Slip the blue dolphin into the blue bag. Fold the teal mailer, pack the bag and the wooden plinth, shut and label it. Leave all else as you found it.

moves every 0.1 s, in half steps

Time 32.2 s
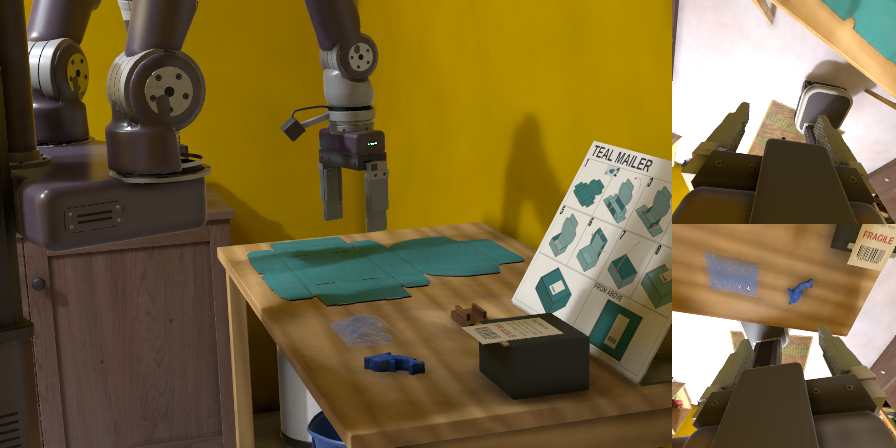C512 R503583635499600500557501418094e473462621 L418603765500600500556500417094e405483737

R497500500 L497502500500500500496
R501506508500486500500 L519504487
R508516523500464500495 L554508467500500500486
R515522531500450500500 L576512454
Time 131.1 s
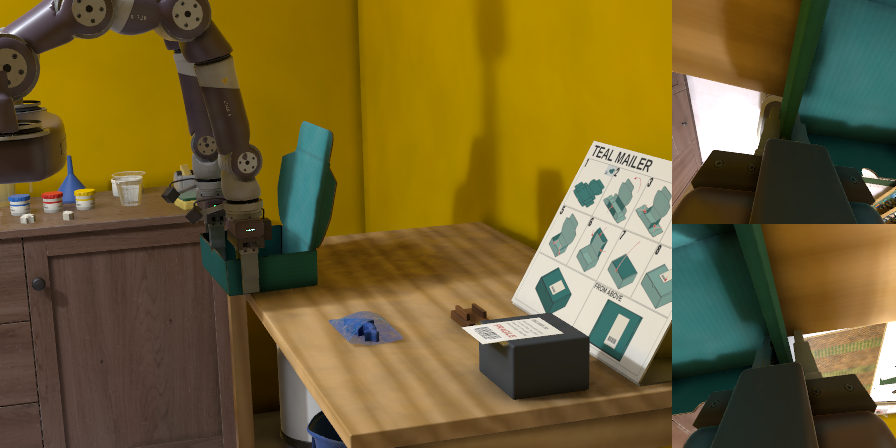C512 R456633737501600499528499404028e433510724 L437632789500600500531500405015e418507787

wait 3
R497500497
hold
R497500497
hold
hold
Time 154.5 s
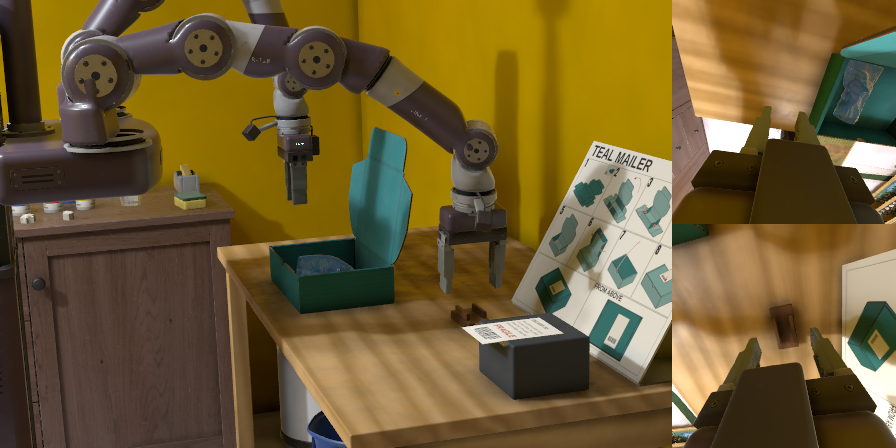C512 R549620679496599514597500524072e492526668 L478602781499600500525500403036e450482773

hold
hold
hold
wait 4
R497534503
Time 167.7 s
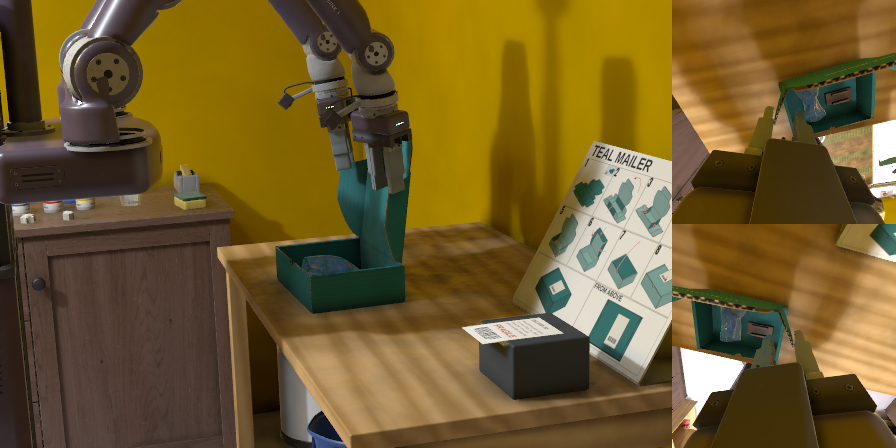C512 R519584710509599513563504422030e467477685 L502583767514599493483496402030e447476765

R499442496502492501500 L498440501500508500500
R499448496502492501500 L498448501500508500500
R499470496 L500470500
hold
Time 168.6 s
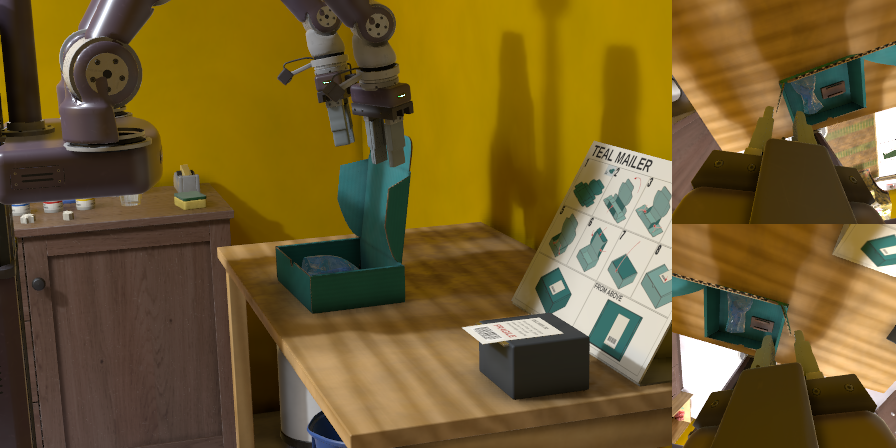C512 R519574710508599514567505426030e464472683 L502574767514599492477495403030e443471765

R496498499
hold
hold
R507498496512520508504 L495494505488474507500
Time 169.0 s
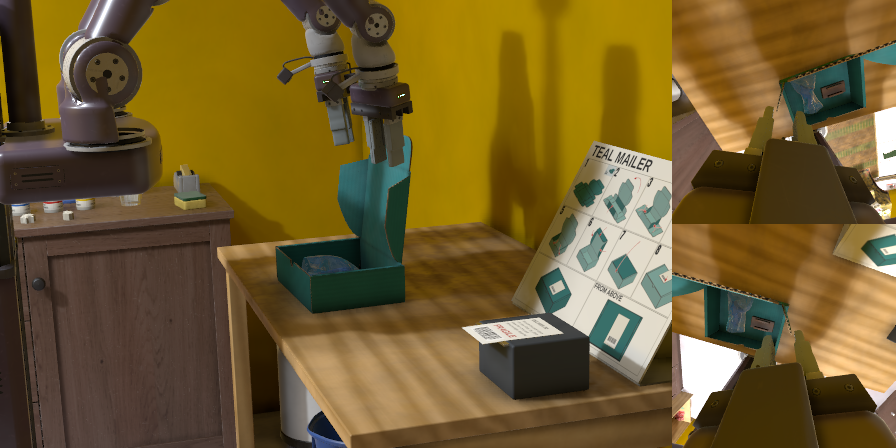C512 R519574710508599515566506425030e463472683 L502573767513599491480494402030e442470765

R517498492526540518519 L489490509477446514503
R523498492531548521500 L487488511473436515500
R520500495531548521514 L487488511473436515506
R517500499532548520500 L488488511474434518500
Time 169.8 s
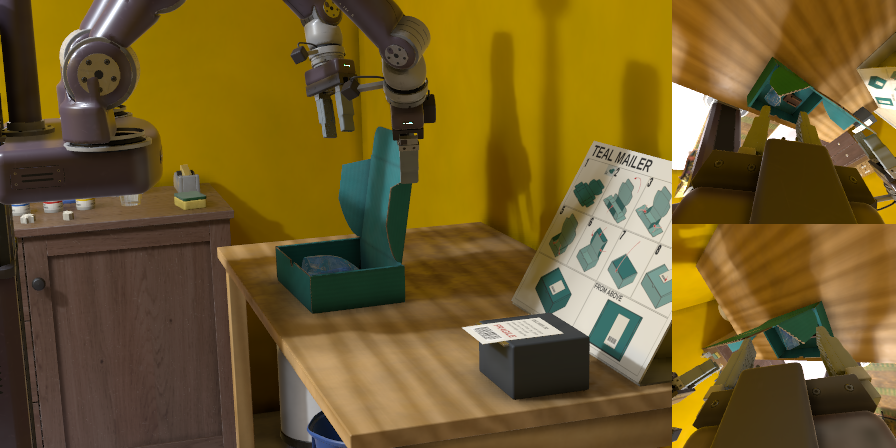C512 R527573710503585553497553416088e473480672 L500569772511593465572468438039e442472775

R502498501507510504500 L516496502480434519500
L520498502482434520500
L527498499484434518500
L530500498486434521500
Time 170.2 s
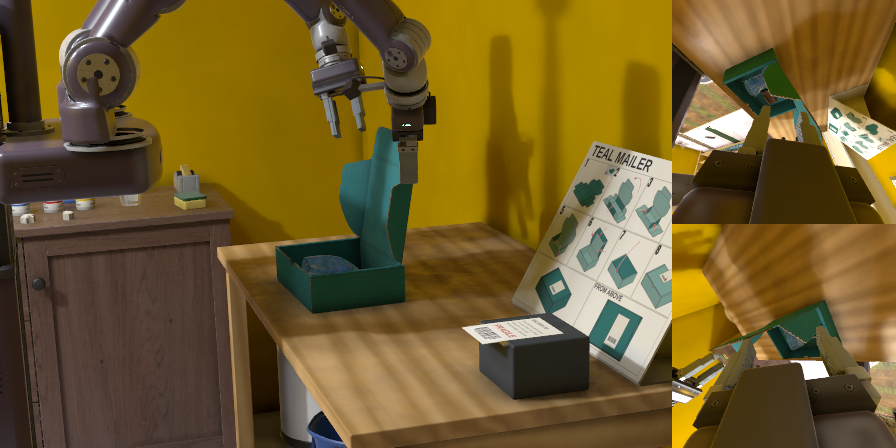C512 R528573711503584554495555416088e473480672 L506569772516590460596477485039e444475777

L532500499486434521500
L531502494486438519500
L530500484487448515500
L527500456493468509500
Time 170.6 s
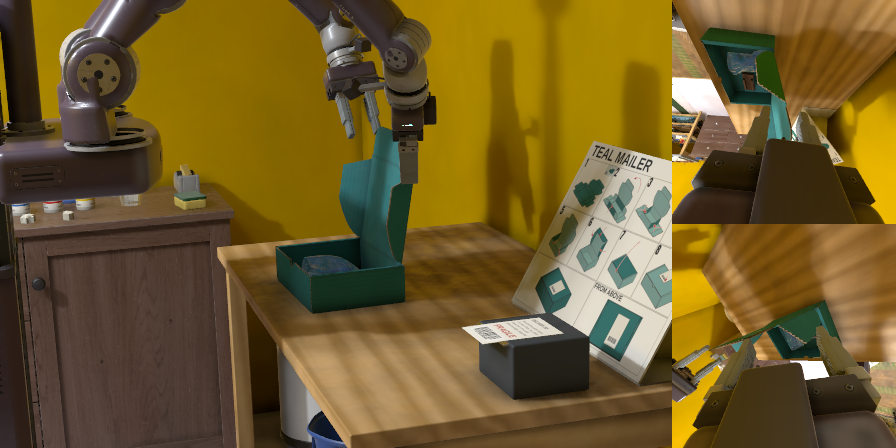C512 R528573711503584554495555416088e473480672 L513570770520589459596491527039e447477777

L524500430
L521500419
L520498423501502498461
L512498451
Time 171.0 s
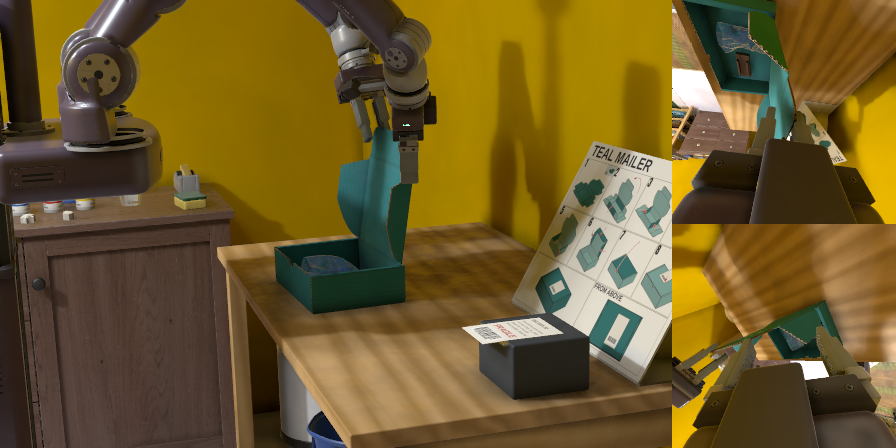C512 R528573710503584554495555416087e473480672 L518570755521589459595491529011e450478769

hold
hold
hold
hold
L493502494
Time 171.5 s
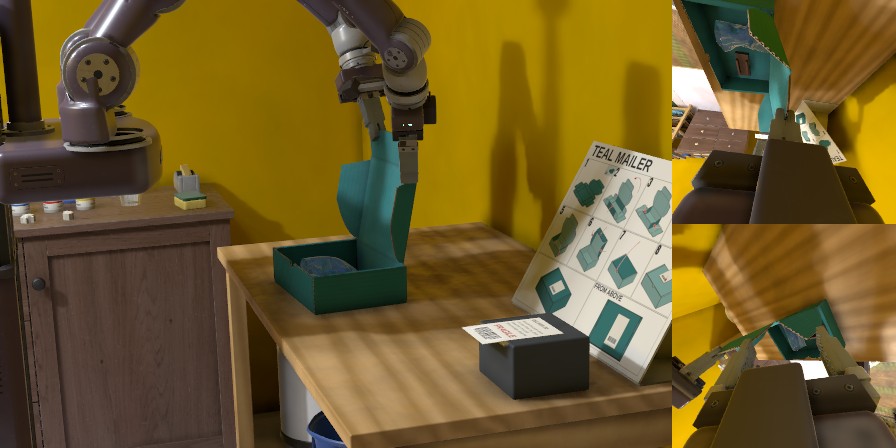C512 R528573710503584555495555416087e473480671 L518570754521589459595492530002e450478768

L488504492
L484504491
L482506491501506498500
L482508489504506485500
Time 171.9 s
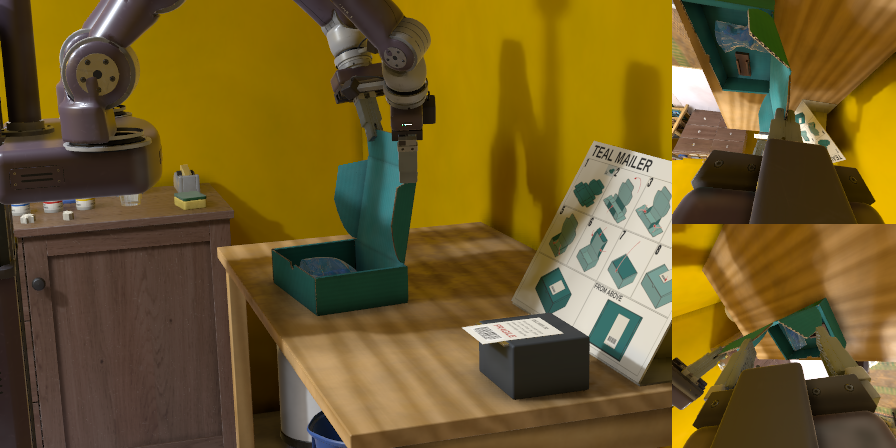C512 R527573710503584555496555417088e473480671 L516569754523589460594490532003e449476768

R502502501498502499500 L483508487508508471500
L479508486510510465500
L479508486510510465500
L481510488510510465500
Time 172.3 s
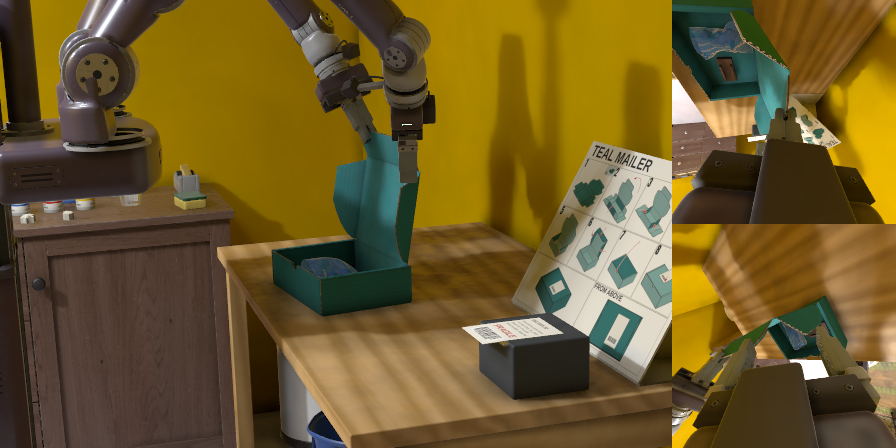C512 R527573710503584555496555417087e473480671 L514570753544584468588465531003e441471765

L482512491510510465500
L480512490510510465500
Re501500504 L480512490512510466500e460536493
R499502502 L484514491514510466500
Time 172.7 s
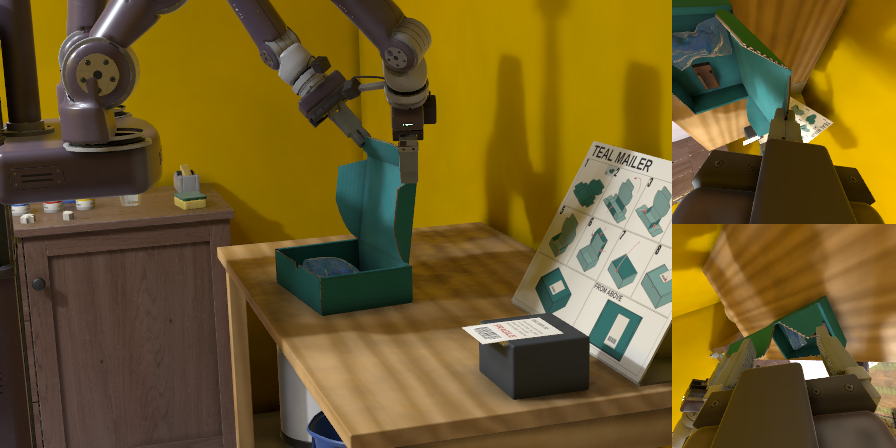C512 R527573710503584555496555416088e473480672 L511571751566570473576440526002e431476763

L487516494514504466500
L487516494514502466500
Re502500501 L487518494514504467500e489544495
Re502498501 L491518493511504468500e511538497
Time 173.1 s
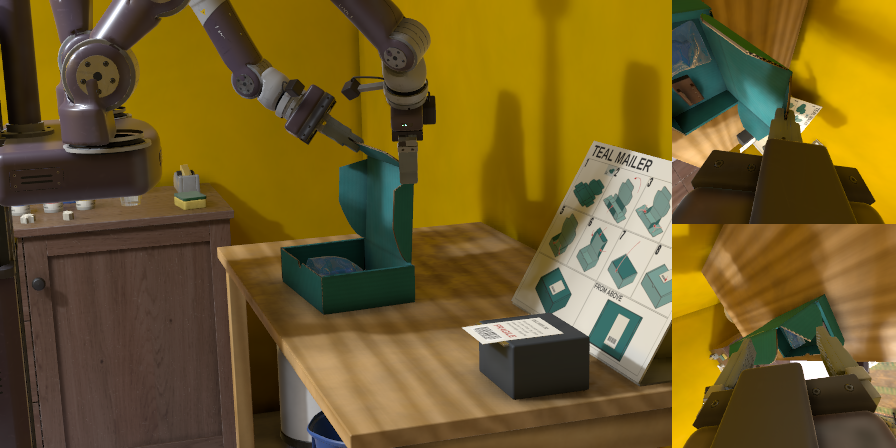C512 R527573710503584554495554416088e473480672 L509573751583552478555419518002e423485761

L493518494510502472516e523532498
L491518495
L487518494501502502513
L485522494498502514500
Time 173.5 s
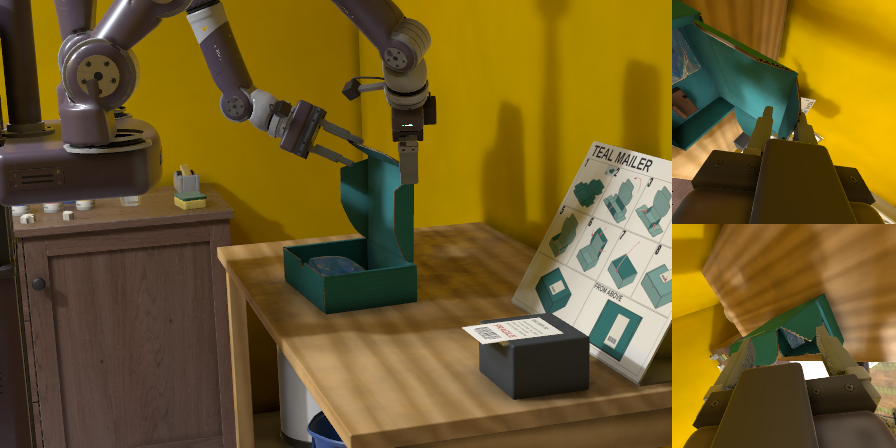C512 R528573710503584554495554416088e473480672 L508576751589542480545412515033e426490760

L485528494497502518511
L487532496494500519500
L487532496494500519500
L490530497497500518500
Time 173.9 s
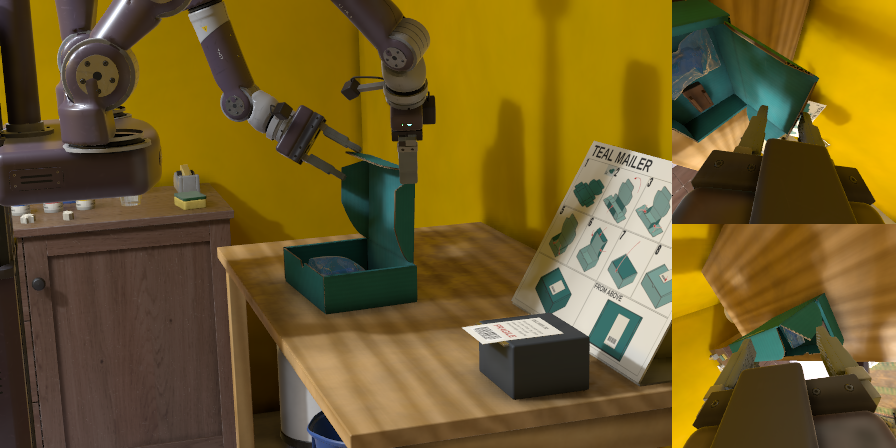C512 R527573710503584554495554416088e473480672 L505581750583551478555418518045e427489761

L492524498498500514500
hold
hold
L496494499
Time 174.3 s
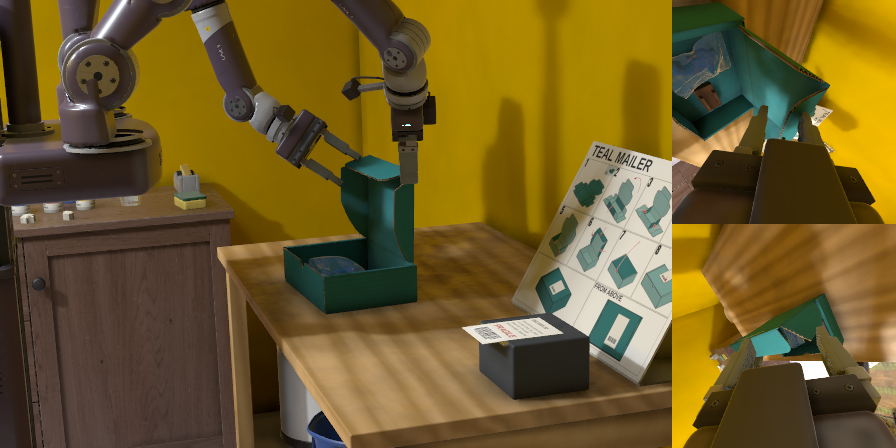C512 R527573710503584554495554416088e473480672 L505584749580555477559421519044e428489761

L498484499
L500478500501502502500
L503472505
L501456527498500508500
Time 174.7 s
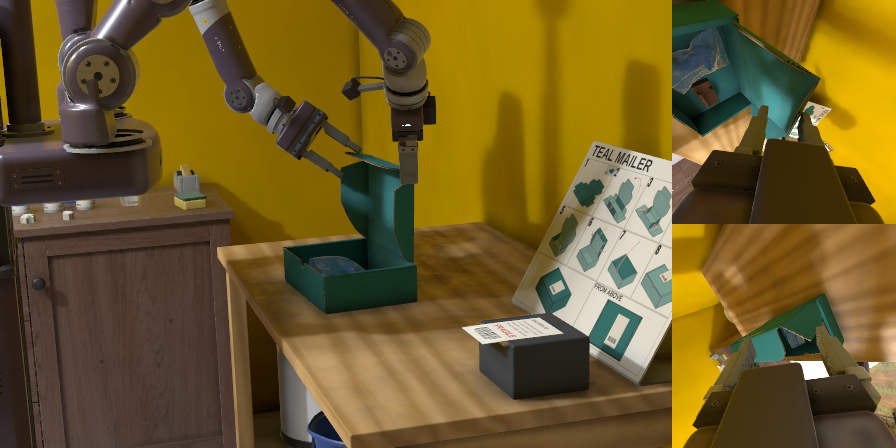C512 R528573710503584554495554416088e473480672 L505579750580556477560422518044e426486761

L495446555496500513503
L481458574496502520500
L473480580497508524500
L480496563507524521500
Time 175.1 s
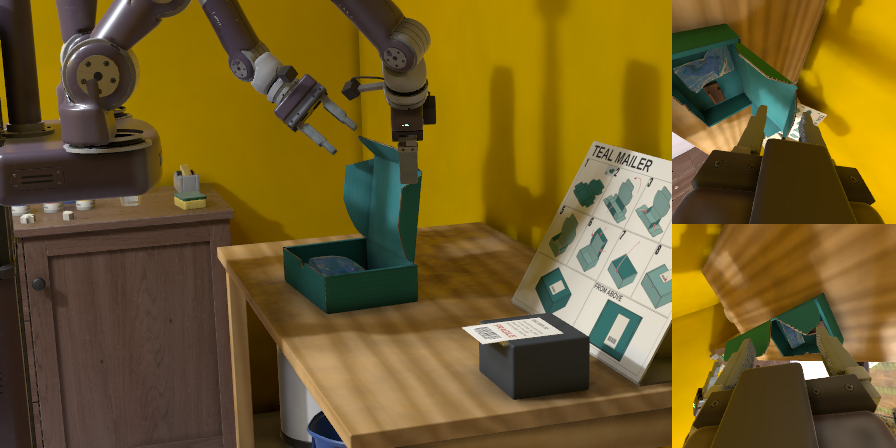C512 R527573710503584554495554416088e473480672 L502571764571565473570431519047e424475768

L493506540518542511512
L504508522526554505500
L511506513529560502511
L515504506529562500500
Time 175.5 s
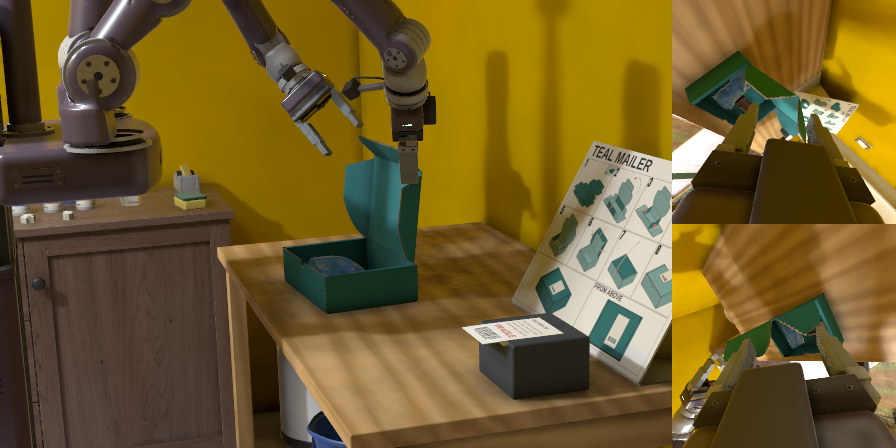C512 R528573710503584554495554416088e473480672 L503572770555574461574435480070e431475776

L515504504529564500518
L518504501529564500500
L519502499527558501500
L511500499516534501500
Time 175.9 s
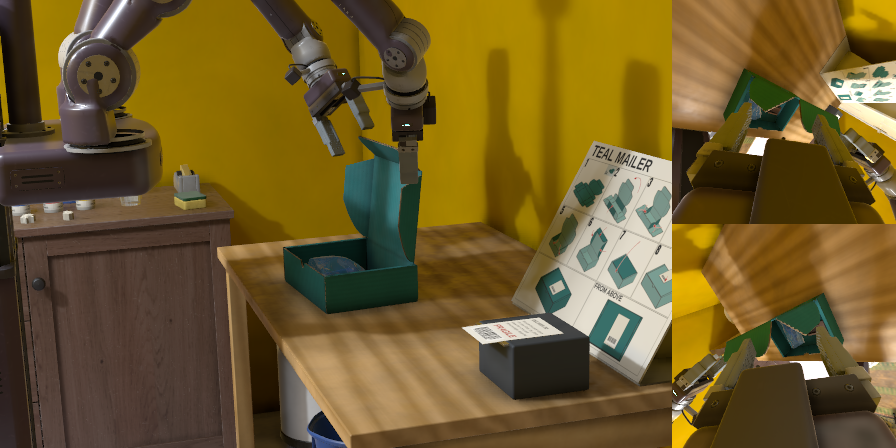C512 R528573710503584554495554416088e473480672 L507573771535583456554444437088e440478778

L502500499506512500500
hold
hold
R524524519500496500500 L528522483500496500500
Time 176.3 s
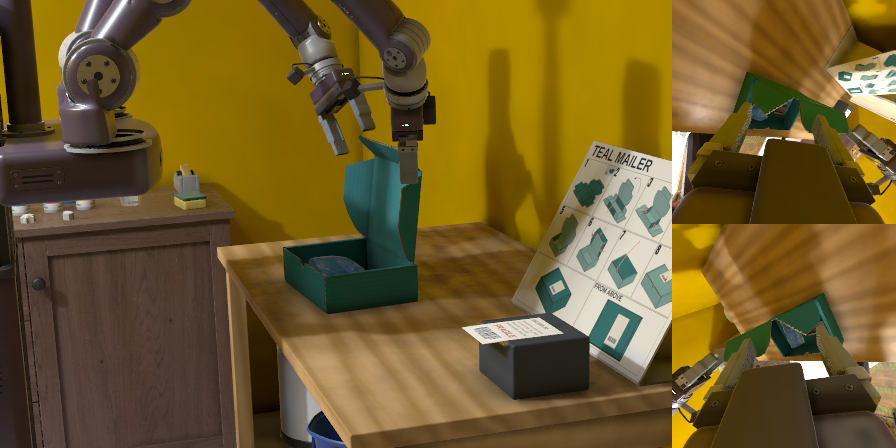C512 R527573710503584554495554416088e473479672 L508573771533584457550446433088e441478778

R545548540500494500500 L555546468500494500500
R535554543500496500500 L551552460500494500500
R507542540 L526542460
R481528530 L501528459
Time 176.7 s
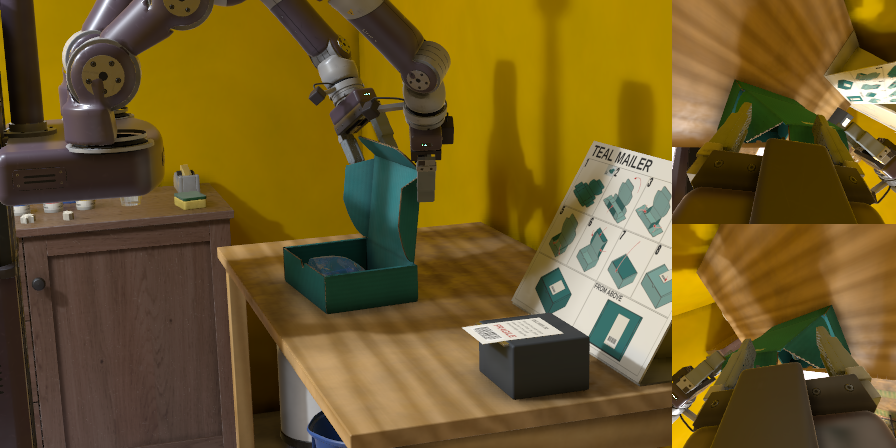C512 R534583719501584554497554416088e480490677 L517583763533584458553446434088e449486775

R469520522 L488520463
R467512513501500498500 L480514469
R465510507 L475516470
R465510498 L470518468501500502500
